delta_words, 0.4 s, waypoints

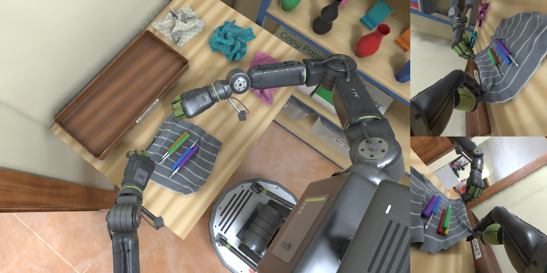R -80 857 291, -67 74 -4, -59 -56 -58, 0, tips 14 43 125, 21 52 126, 5 48 126, -13 47 122, -28 49 110. L -199 857 137, -42 82 40, -56 11 -82, 0, tips 16 -42 123, 22 -55 125, 4 -54 125, -13 -50 122, -28 -52 110. Base. Camera 933, 1 97 25, 100 -1 0

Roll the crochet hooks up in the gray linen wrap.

R left 15 down 15 away 11 tipnear 8 ccw 2 tipright 2t502517494i500490496m500496498r500501500l500500500 L left 17 down 15 away 12 tipnear 4 tipright 5 open 1t500492497i499507497m500503499r500500500l500500500 B500500500
